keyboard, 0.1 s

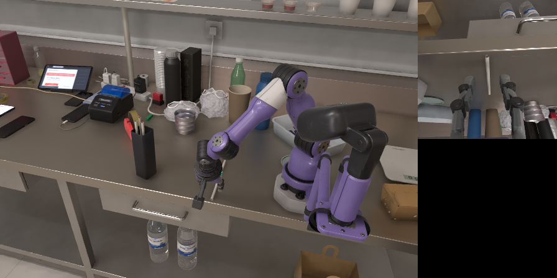R 27 574 646, 11 88 46, -97 0 24, 36. Camera 641, 2 54 84, 100 -3 0

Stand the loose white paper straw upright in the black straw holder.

> f2 w2 x1
